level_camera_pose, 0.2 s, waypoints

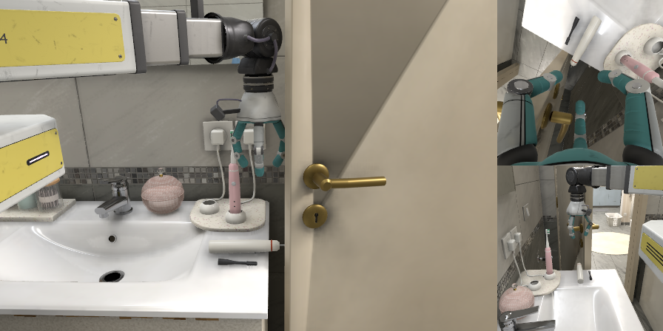R 18 228 743, 0 100 0, 6 0 100, 62, tips 0 -39 147, 34 20 147, -34 20 147. Camera 432, -1 30 95, 100 3 0
R504557436500600500506500600062t500500500i500500500m500500500

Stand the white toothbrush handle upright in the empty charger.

R504564436500600500506500600062
